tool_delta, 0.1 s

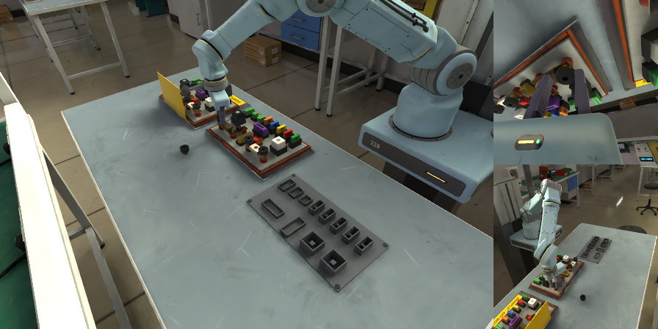R -112 468 795, 0 100 0, -28 0 96, 37. Base. Camera 533, -4 65 76, 100 6 0

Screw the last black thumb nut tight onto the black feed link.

R500503496500500500500 B500500500
